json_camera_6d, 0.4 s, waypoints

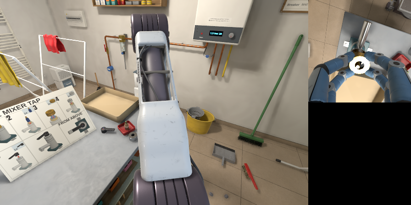R -55 -40 934, 0 83 56, -17 55 -82, 18, tips 19 -17 145, 18 17 145, -18 17 145, -18 -17 145. Camera 643, 0 -82 -57
{"arm": {"position": [-0.055, -0.040, 0.934], "rotation": [0.985, 0.097, -0.143, -0.173, 0.549, -0.818], "gripper": 0.018, "thumb": [0.019, -0.017, 0.145], "index": [0.018, 0.017, 0.145], "middle": [-0.018, 0.017, 0.145], "ring": [-0.018, -0.017, 0.145]}}

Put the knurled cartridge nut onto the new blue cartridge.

{"arm": {"position": [-0.057, -0.042, 0.936], "rotation": [0.985, 0.097, -0.142, -0.172, 0.549, -0.818], "gripper": 0.003, "thumb": [0.016, 0.010, 0.131], "index": [0.021, -0.023, 0.119], "middle": [-0.015, -0.022, 0.120], "ring": [-0.016, 0.024, 0.119]}}
